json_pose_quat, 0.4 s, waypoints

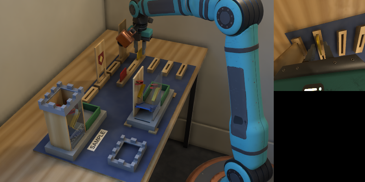R 677 -363 63, 0 0 -100, -100 -5 0, 28. Camera 120 890 842, 33 -73 -60, -91 -42 0
{"arm": {"position": [0.677, -0.363, 0.063], "rotation": [0.000, 0.724, -0.690, -0.002], "gripper": 0.028}}

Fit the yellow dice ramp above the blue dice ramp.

{"arm": {"position": [0.677, -0.362, 0.060]}}
